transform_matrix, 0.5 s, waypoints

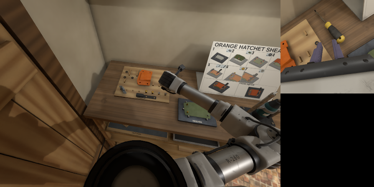R 731 -250 77, 54 -42 -73, -61 -79 0, 29. Base. Camera 244 -6 642, 61 -5 -79, -9 -100 0
matrix: 0.585 -0.609 0.536 0.731 -0.445 -0.793 -0.416 -0.250 0.678 0.005 -0.735 0.077; gripper: 0.029
base: 0.000 0.000 0.000

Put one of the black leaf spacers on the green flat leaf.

matrix: 0.644 -0.503 0.577 0.779 -0.374 -0.865 -0.335 -0.229 0.667 0.000 -0.745 0.052
